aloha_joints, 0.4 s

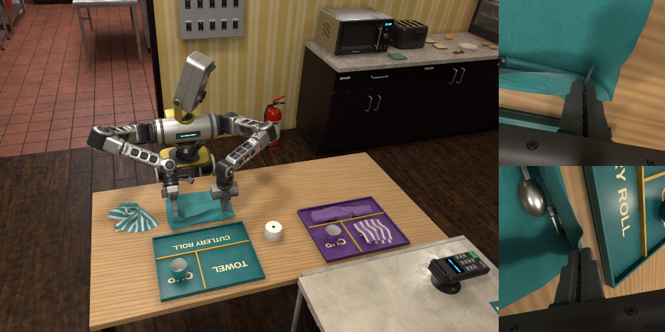R joints 123 34 -124 121 -116 62 5, 488 -125 54, 62 0 -78, 78 0 62, 2. L joints 110 22 -109 84 110 -81 58, 485 83 46, -1 0 -100, -1 100 0, 2. Torso joints 288. Base. Camera 1707 -229 1178, -77 26 -58, 29 95 4
[1.921, 0.380, -1.907, 1.469, 1.925, -1.415, 1.011, 0.02, 2.145, 0.599, -2.162, 2.112, -2.017, 1.075, 0.081, 0.02, 0.288, 0.000, 0.000, 0.000]

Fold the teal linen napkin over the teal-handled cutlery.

[1.923, 0.413, -1.913, 1.581, 1.905, -1.384, 1.085, 0.03, 2.101, 0.598, -2.228, 2.279, -2.368, 1.179, 0.367, 0.03, 0.289, 0.000, 0.000, 0.000]
